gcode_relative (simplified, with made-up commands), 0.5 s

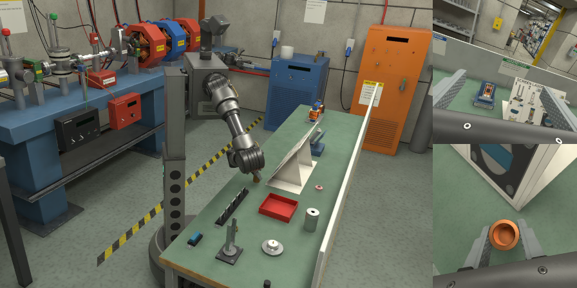R 309 -260 51, 55 19 -81, 33 -94 0, 37. L 473 416 484, 72 -69 -7, -68 -72 14, 110. Base. Camera -287 -1776 1009, 21 88 -44, 98 -21 5

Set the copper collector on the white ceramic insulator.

T1 G91 G1 X4.9 Y-111.9 Z40.1 A-0.3 B0.0 C-18.4 S26.6
